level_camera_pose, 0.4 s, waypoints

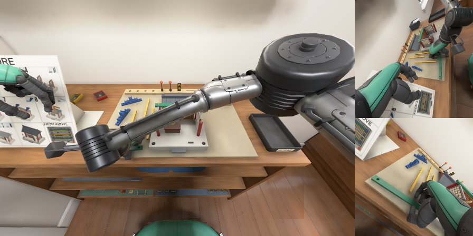R -162 379 207, 0 100 1, -10 -1 100, 12, tips 17 27 106, 17 66 108, 7 43 74, -10 40 66, -21 39 59. L -358 203 218, 0 100 0, -76 0 -64, 30, tips 15 -25 125, 24 -69 126, 6 -69 125, -10 -40 66, -21 -39 60. Base. Head 0 33. Camera 391, 0 73 68, 100 0 0
R460595302500600501490499600012t500500500i500500500m500500500r500500500l500500500 L410551304500600500424500436030t500500500i500500500m500500500r500500500l500500500 B500500500 E500500

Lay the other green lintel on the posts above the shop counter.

R460596302500600500491500600013t501500500r500499500 L410551304499600501424500435030m500500501 B500501500 E496497
